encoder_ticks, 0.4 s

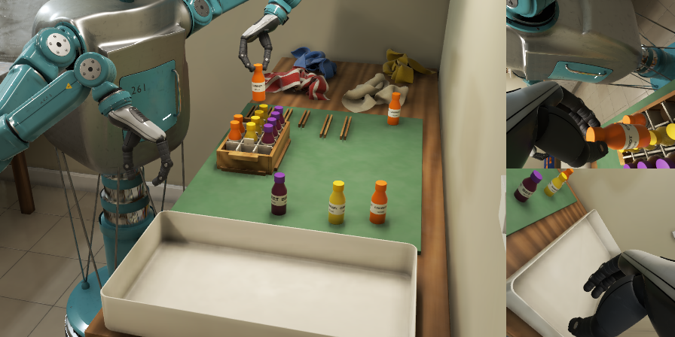R joints 43 60 -13 132 55 -95 17, 464 -327 1001, 9 -24 -97, 94 35 0, 42, tips 15 18 124, 21 75 126, 4 75 126. L joints 41 100 -21 133 144 -70 -109, 308 253 1047, 37 -32 -87, 66 75 1, 18, tips 15 -30 124, 21 -63 125, 4 -63 125. Torso joints 261. Base. Camera 1270 -1045 1560, -53 71 -46, 80 60 0
2532,2729,1895,3548,2675,962,2240,42,15,18,124,21,75,126,4,75,126,2515,3182,1810,3564,3689,1253,806,18,15,-30,124,21,-63,125,4,-63,125,261,0,0,2048

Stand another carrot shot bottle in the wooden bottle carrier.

2532,2729,1896,3548,2675,963,2240,42,15,18,124,21,75,126,4,76,126,2491,3176,1735,3650,3637,1324,761,4,15,-42,121,20,-55,123,4,-58,123,261,0,0,2048
